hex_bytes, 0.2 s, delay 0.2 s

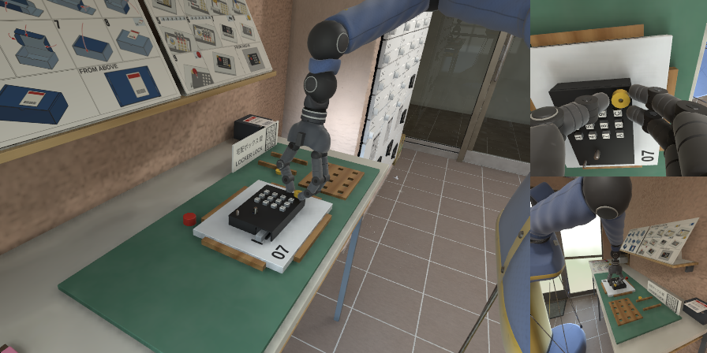R 111 438 783, -10 99 -12, 79 1 -62, 23, tips 0 -24 176, 15 22 178, -15 22 178. Base. Camera 522, 3 46 89, 100 -6 0

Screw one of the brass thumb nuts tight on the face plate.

7EE80B8077EA80537CD8B800800800800800800800800800800800800
